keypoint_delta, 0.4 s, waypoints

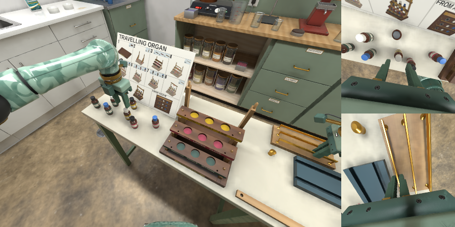R 542 474 209, 0 100 -2, 51 2 86, 8. L -204 409 403, 0 100 0, 88 0 -48, 42. Base. Head 0 50. Camera 518, 0 77 64, 100 0 0

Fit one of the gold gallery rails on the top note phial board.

R499492499505500508496500494 L500500500 B500500500
